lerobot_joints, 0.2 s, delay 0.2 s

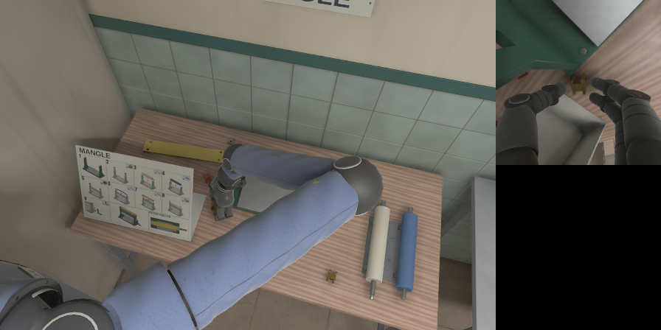R joints 83 38 -124 103 -41 -6 -72, 656 -147 824, -2 25 -97, -74 -65 -16, 42, tips 0 -33 176, 15 32 178, -15 32 178. Torso joints 900. Base. Camera 104 -502 2125, 49 20 -85, 34 -94 -2
{"j1.pos": 83.0, "j2.pos": 37.5, "j3.pos": -123.9, "j4.pos": 102.9, "j5.pos": -41.1, "j6.pos": -5.9, "j7.pos": -71.7, "grip.pos": 28, "thumb_x.pos": 0.0, "thumb_y.pos": -33.1, "thumb_z.pos": 176.5, "index_x.pos": 15.2, "index_y.pos": 31.7, "index_z.pos": 177.9, "middle_x.pos": -15.2, "middle_y.pos": 31.8, "middle_z.pos": 177.9, "t1.pos": 899.6, "forward.pos": 0.0, "left.pos": 0.0, "turn_left.pos": 0.0}

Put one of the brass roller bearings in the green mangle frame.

{"j1.pos": 81.5, "j2.pos": 36.8, "j3.pos": -123.9, "j4.pos": 101.3, "j5.pos": -40.1, "j6.pos": -6.2, "j7.pos": -72.6, "grip.pos": 24, "thumb_x.pos": 0.0, "thumb_y.pos": -30.8, "thumb_z.pos": 177.4, "index_x.pos": 15.2, "index_y.pos": 31.0, "index_z.pos": 177.8, "middle_x.pos": -15.2, "middle_y.pos": 31.0, "middle_z.pos": 177.9, "t1.pos": 899.7, "forward.pos": 0.1, "left.pos": 0.2, "turn_left.pos": 0.0}
